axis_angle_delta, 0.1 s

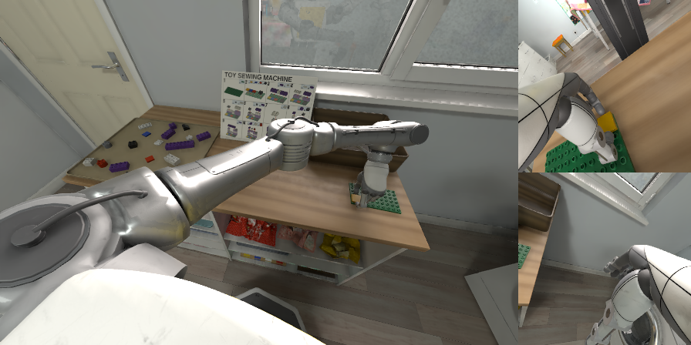R 463 -471 247, 0 0 -100, 97 -26 0, 104, tips 9 -10 133, 25 112 135, 7 113 135, -11 113 131. L 577 -147 14, 0 2 -100, 98 19 1, 20, tips 16 -26 122, 17 -75 124, 7 -49 68, -11 -46 60. Base. Head 24 48. Camera 127 28 534, 61 27 -74, 41 -91 0

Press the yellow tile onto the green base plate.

right position: 0.0 0.0 0.0; rotation: -1.00 -0.05 -0.03 0.1
left position: 0.0 0.0 0.7; gripper: 2.0; thumb: -0.1 0.0 0.0; index: 0.0 0.0 0.0; middle: 0.0 0.1 0.4; ring: 0.0 0.1 0.3
base: 0.0 0.0 0.0
